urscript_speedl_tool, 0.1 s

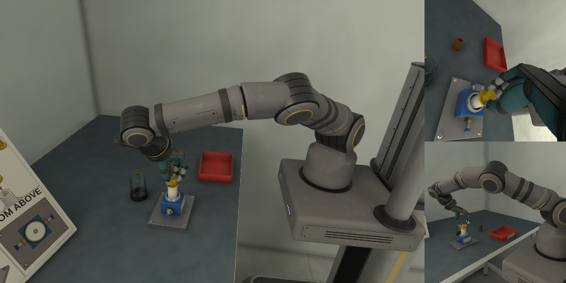R -81 414 583, 0 100 0, 60 0 80, 15, tips 10 25 105, 19 53 105, 3 52 105. Base. Camera 1371, 2 46 89, 100 -5 0

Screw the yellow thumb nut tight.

speedl(in_tool([0.008, -0.001, -0.063, -0.01, 0.00, -0.18]), a=5)
rq_move(191)
set_thumb([0.005, -0.039, -0.005])
set_index([-0.001, 0.037, -0.005])
set_middle([0.000, 0.027, -0.001])
set_base([0.000, 0.000, 0.00])
